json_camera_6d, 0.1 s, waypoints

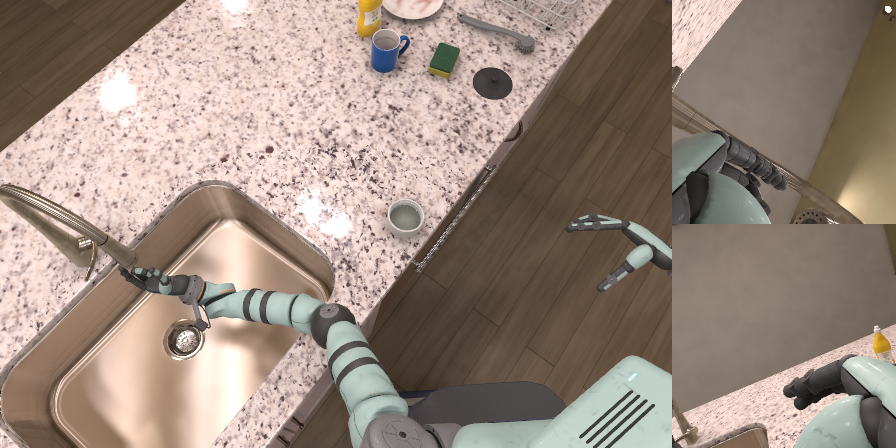R 384 49 783, -89 39 24, -31 -90 31, 81, tips 13 -10 103, 18 89 104, 3 90 105. L -393 93 1022, -23 -51 -83, 96 1 -28, 38, tips 13 -5 105, 13 -74 105, 5 -37 63. Camera 1190, 0 -40 -92
{"right": {"position": [0.384, 0.049, 0.783], "rotation": [-0.334, -0.203, -0.920, -0.307, -0.900, 0.310], "gripper": 0.081, "thumb": [0.013, -0.010, 0.103], "index": [0.018, 0.089, 0.104], "middle": [0.003, 0.090, 0.105]}, "left": {"position": [-0.393, 0.093, 1.022], "rotation": [-0.145, 0.862, -0.485, 0.961, 0.007, -0.276], "gripper": 0.038, "thumb": [0.013, -0.005, 0.105], "index": [0.013, -0.074, 0.105], "middle": [0.005, -0.037, 0.063]}}

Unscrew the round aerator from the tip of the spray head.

{"right": {"position": [0.384, 0.049, 0.783], "rotation": [-0.334, -0.202, -0.921, -0.307, -0.900, 0.309], "gripper": 0.081, "thumb": [0.013, -0.010, 0.103], "index": [0.018, 0.089, 0.104], "middle": [0.003, 0.090, 0.105]}, "left": {"position": [-0.392, 0.089, 1.023], "rotation": [-0.141, 0.871, -0.470, 0.958, 0.001, -0.286], "gripper": 0.039, "thumb": [0.013, -0.004, 0.105], "index": [0.013, -0.075, 0.105], "middle": [0.005, -0.037, 0.063]}}
